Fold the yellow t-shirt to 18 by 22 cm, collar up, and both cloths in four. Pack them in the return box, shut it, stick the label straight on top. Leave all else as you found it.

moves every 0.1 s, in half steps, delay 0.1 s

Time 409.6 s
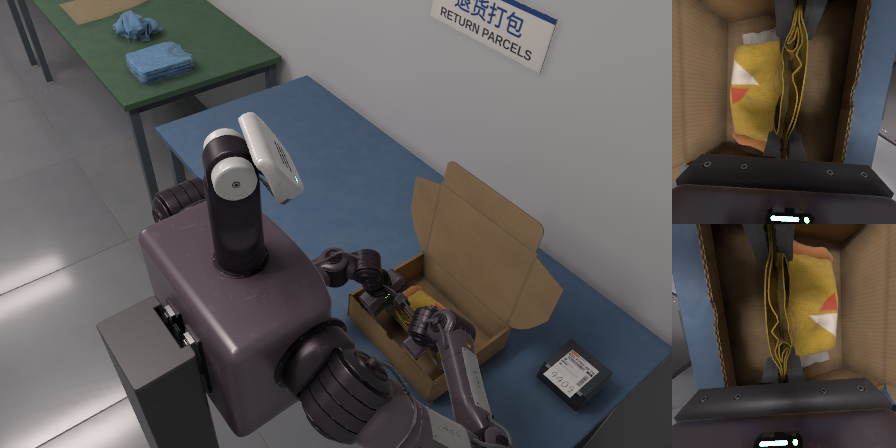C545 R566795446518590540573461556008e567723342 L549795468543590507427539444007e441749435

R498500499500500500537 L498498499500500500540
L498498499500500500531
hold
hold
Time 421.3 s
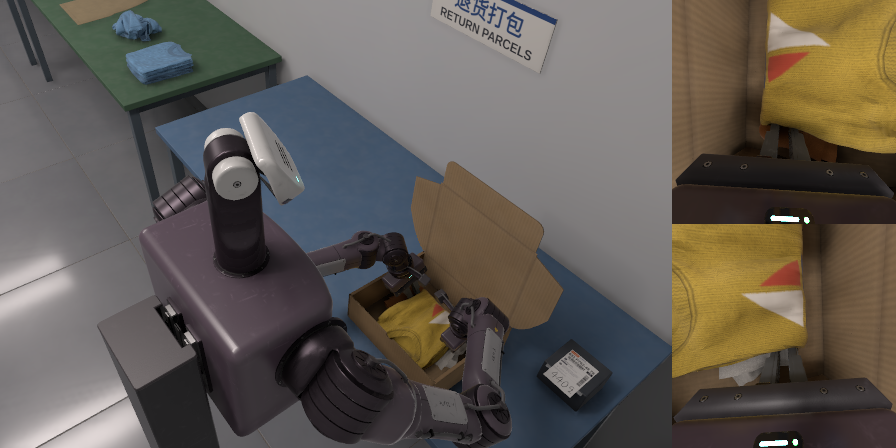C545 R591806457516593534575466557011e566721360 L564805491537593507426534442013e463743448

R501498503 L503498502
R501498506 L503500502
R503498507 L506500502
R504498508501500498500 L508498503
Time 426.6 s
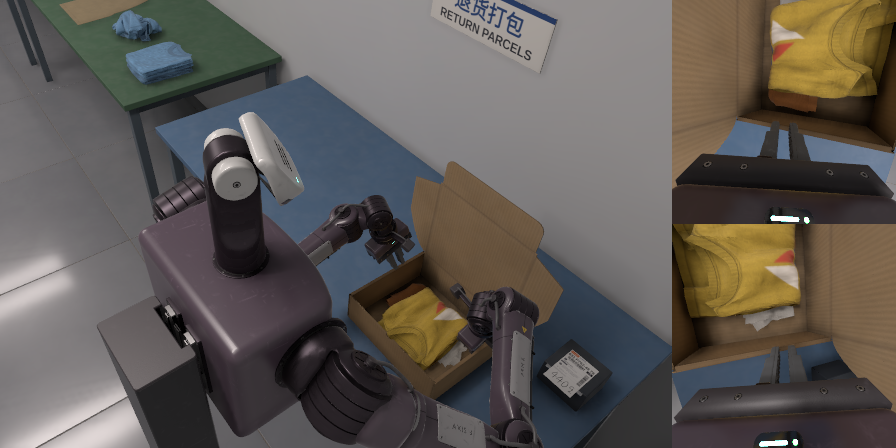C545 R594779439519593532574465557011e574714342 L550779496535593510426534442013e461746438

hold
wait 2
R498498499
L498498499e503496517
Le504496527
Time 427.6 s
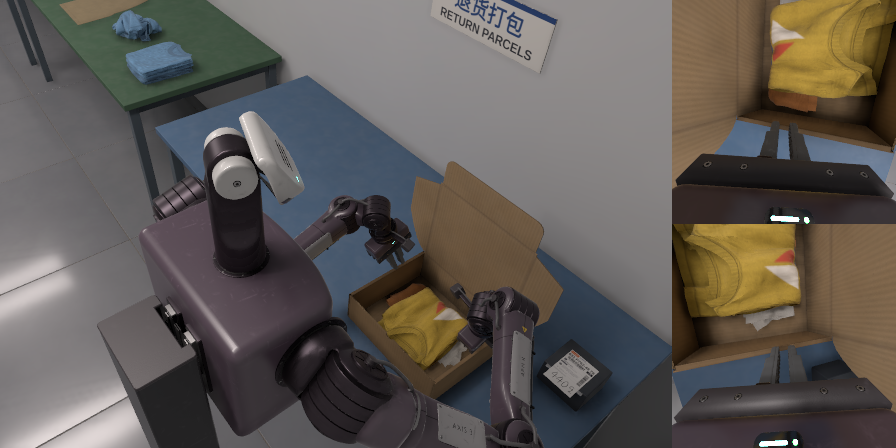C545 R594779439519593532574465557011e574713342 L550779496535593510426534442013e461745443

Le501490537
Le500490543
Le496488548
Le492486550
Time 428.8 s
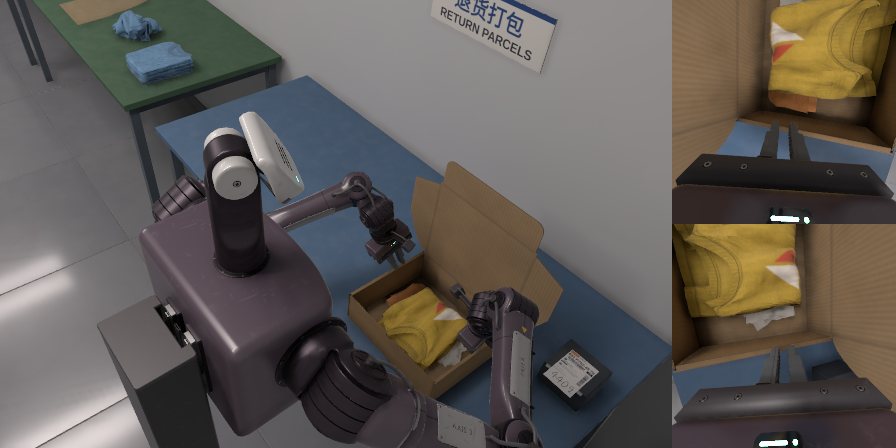C545 R594779439519593532574465557011e574714342 L550779496535593510426534442013e454734474

Le491458549
L498496499e493456546
Le496454541
Le500452539
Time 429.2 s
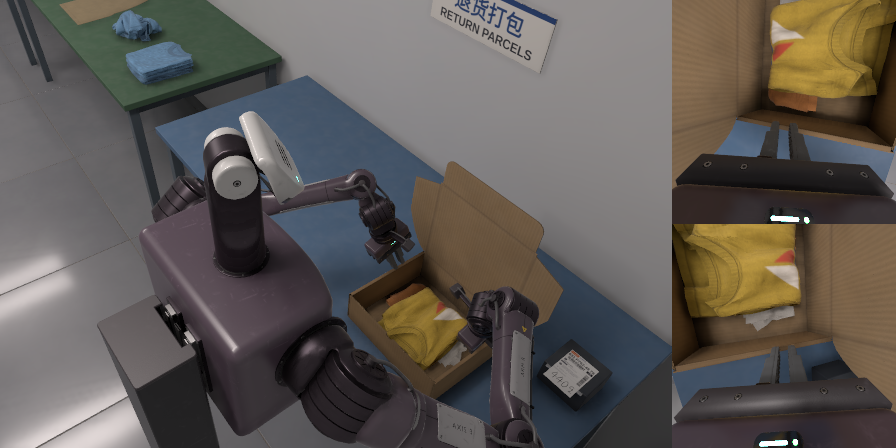C545 R594779439519593532574465557011e574714342 L550779497535593510426534442013e451724485

Le501452537
R499494497501500503526 L498494499498502499524e502454533
R502482494502500504500 L493482503497502498500e500462524
R505468489501498506500 L490466508494502498500e499474516
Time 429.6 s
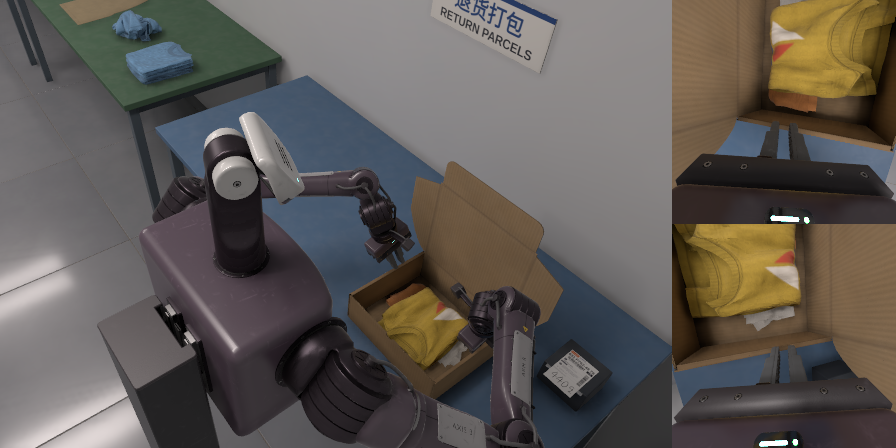C545 R594778439517593532575466557011e574714342 L550778497535593509425534442013e450714494

R508450484503498509500 L485450514490502500500
R513436480505498513500e517468490 L483438518487502498500
R519428479504496515500e526446486 L483426522485504497500e493450524
R521422480506496516500e529432486 L483422525482504498500e494430530
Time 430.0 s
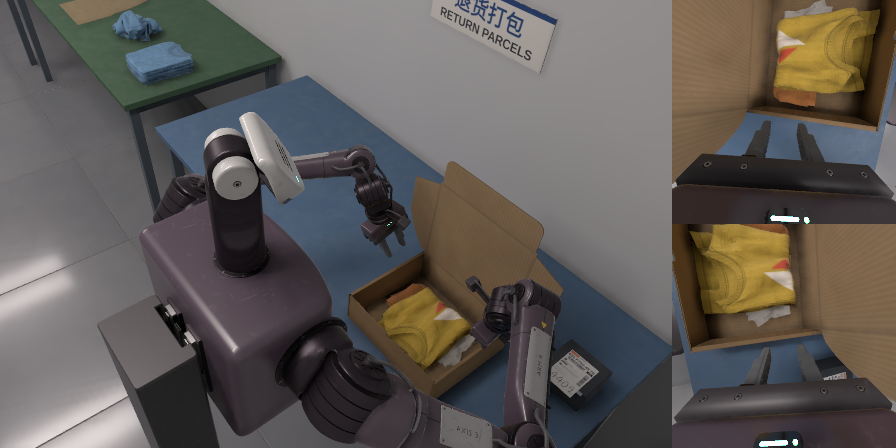C545 R597767435509593535576470558037e576709339 L547767500537593501425530441037e448708497

R522420478506496516500e525432488 L483420529481504499500e497430527
R522424481505496518500e519438493 L484424528481504499500e501436520
R523426484505494518500e517440500 L487424527482504498500e503440514
R524426485505494518500e514442505 L491426528482504498500e512442511
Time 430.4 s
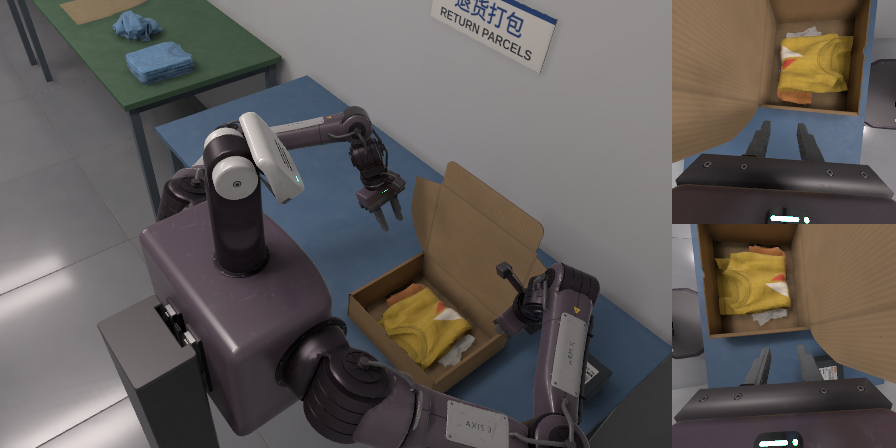C545 R602749431496592539578478559037e582695335 L544749507537592487424522439037e446693503

R528426487505496518500e511442512 L491428530483504500500e522442507
R532426495505498518500e510440524 L498428535483504500500e537434503
R542428502502498518500e509434547 L511428541482504502500e559426494
R547436510502498518500e506430567 L519436544482502502500e581418484
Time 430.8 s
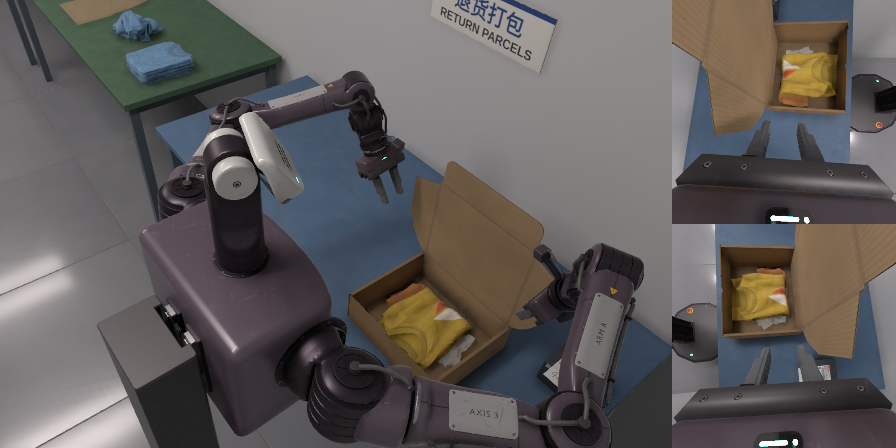C545 R610733430482589542578487561037e584681336 L543734515537589473422514439037e448679505

R542458514501500513500e499442569 L523456537487500501500e584430475
R530480516502500508500e495456569 L521478526492500502500e582454471
R524492511500500507500e491466574 L515496517491500503500e600472456
R523490513500500507500e483466585 L518494517492500502500e611474442
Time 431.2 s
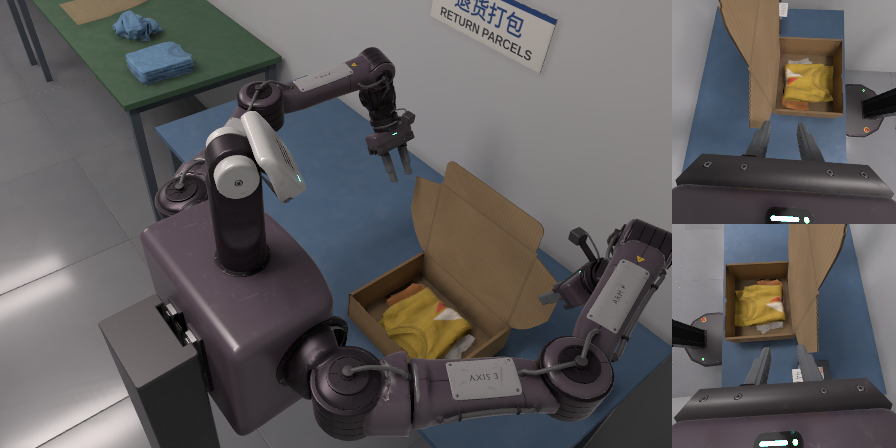C545 R619726433473586543579494561037e585669348 L548726523535586464421506439037e464665501

R520492513499500504500e478472594 L519490518e601490440
R517500511499500504500e471484601 L519488518500498500500e572504454
R515500513 L515492513497498501500
R516492516 L511498512496500502500
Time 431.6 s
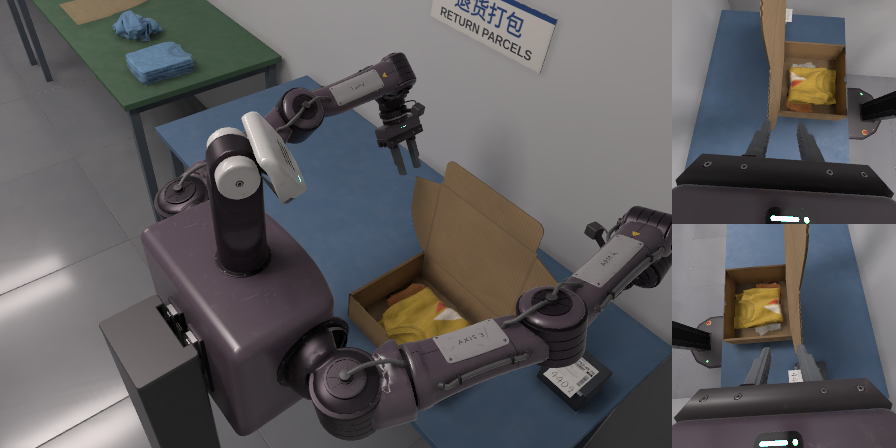C545 R625725436469585542579498561037e581662366 L554724528534586461421504439037e483662490

R513490516500500500500 L510500514496500502500
R517496511499502504500 L514500512496500502500e508520498
R513500506499500504500 L514498507497500501500e492508509
R503502499499500502500 Le493506510
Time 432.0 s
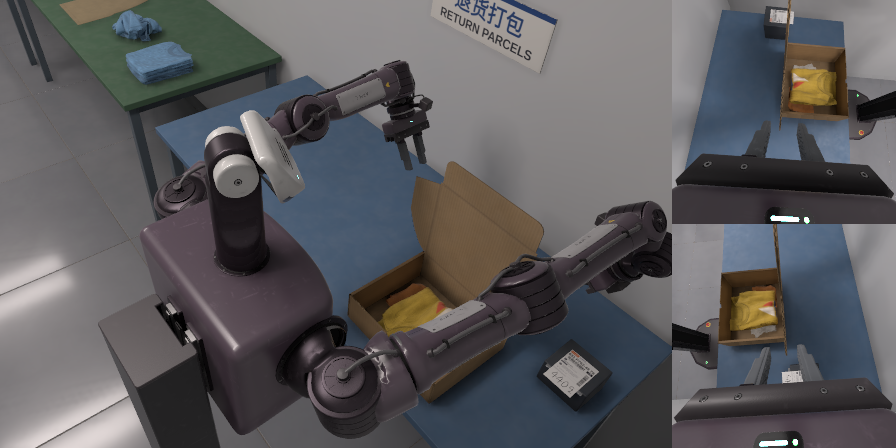C545 R630724441468585542579500561037e576662377 L558724532532585458421500439037e486663488

L498498496
L496498495
hold
hold
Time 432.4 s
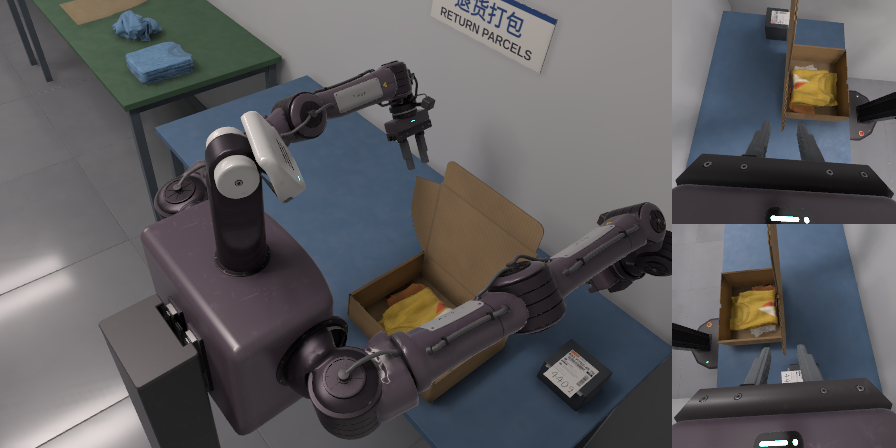C545 R630724441467585542579500561037e575663379 L559724532533585458421500439037e484662489

hold
hold
R492500494 L490500493
R491500492
R491498492
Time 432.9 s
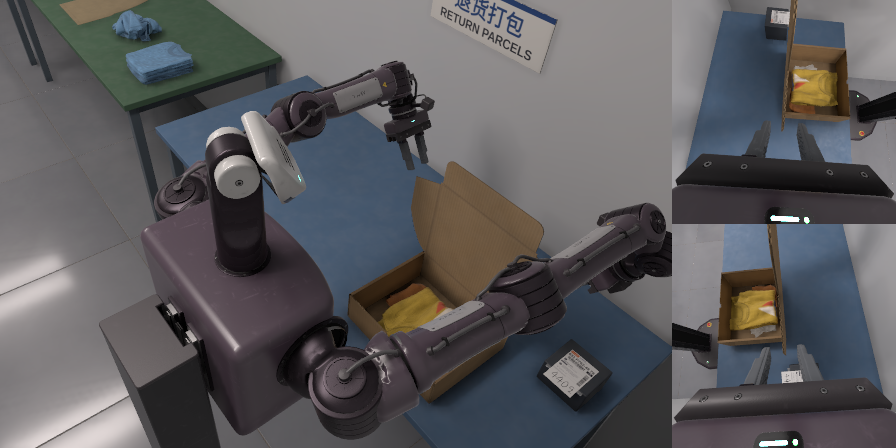C545 R630724441467585542579500561037e575663378 L559724532533585458421500439037e484662490

hold
hold
R492500497500500500497 L494500494500500500497
R491506499 L497504491
R489512502e501510503 L499510487
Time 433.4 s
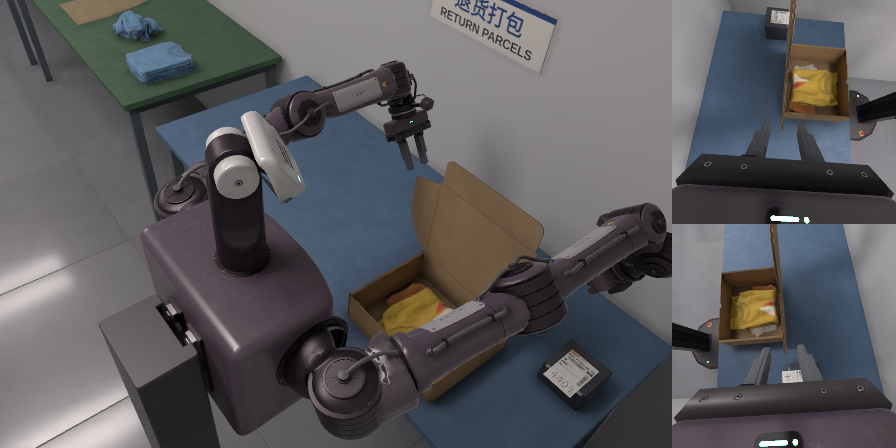C545 R630724440467585542579500561037e575663378 L559724532533585458421500439037e483662490

R486518507e504508498 L501520484
R482526509500500500497 L506526480500500500497
R479532513 L508532477
R480536515500500500497 L511534476500498500497
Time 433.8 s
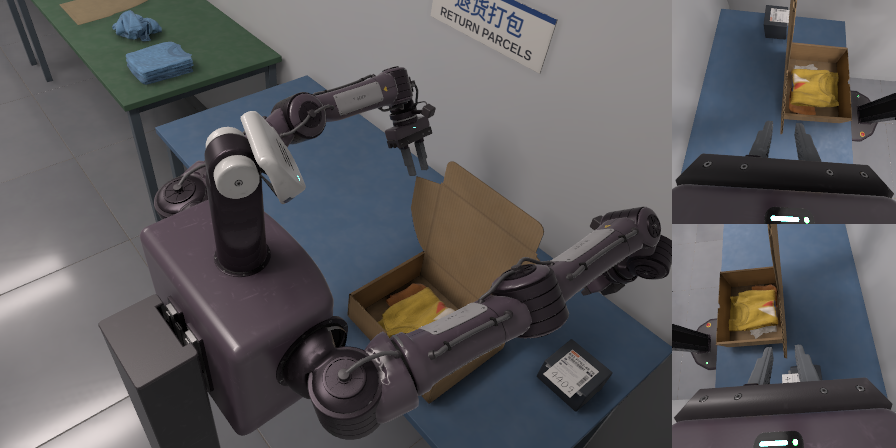C545 R628728443467585542579501561031e576664377 L560728530532585458421500439031e484663490

R480534515 L508534477
R481528511501500498497 L506528480500500500497
R484520506 L504520483
R487514501500502500497 L500512486501500498497
